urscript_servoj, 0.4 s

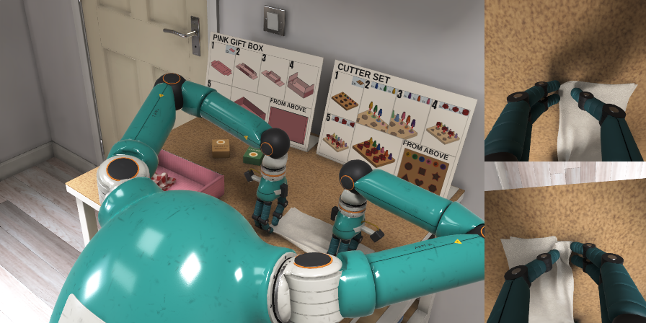R joints 106 67 -66 127 94 -91 -93, 408 -139 25, -1 0 -100, -100 5 1, 16, tips 0 -17 145, 12 16 147, -12 16 147. L joints 127 58 -89 120 -81 77 85, 418 78 23, -1 0 -100, 100 -5 -1, 16, tips 0 17 146, 12 -16 147, -12 -15 146. Torso joints 342. Base. Camera -496 -550 897, 67 53 -53, 62 -78 0
servoj([1.8569, 1.1764, -1.1584, 2.2179, 1.6430, -1.5850, -1.6198]) # right
rq_move(223) # right
set_thumb([0.000, -0.017, 0.145]) # right
set_index([0.012, 0.016, 0.147]) # right
set_middle([-0.012, 0.016, 0.147]) # right
servoj([2.2102, 1.0183, -1.5537, 2.1019, -1.4079, 1.3500, 1.4796]) # left
rq_move(223) # left
set_thumb([0.000, 0.017, 0.146]) # left
set_index([0.012, -0.016, 0.147]) # left
set_middle([-0.012, -0.015, 0.146]) # left
set_torso([0.342])
set_base([0.000, 0.000, 0.0000])

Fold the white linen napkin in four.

servoj([1.8612, 1.1775, -1.1550, 2.2178, 1.6491, -1.5885, -1.6194]) # right
rq_move(196) # right
set_thumb([0.000, -0.024, 0.145]) # right
set_index([0.012, 0.023, 0.147]) # right
set_middle([-0.012, 0.023, 0.147]) # right
servoj([2.2139, 1.0200, -1.5503, 2.1016, -1.4023, 1.3539, 1.4785]) # left
rq_move(194) # left
set_thumb([0.000, 0.024, 0.146]) # left
set_index([0.012, -0.023, 0.147]) # left
set_middle([-0.012, -0.023, 0.147]) # left
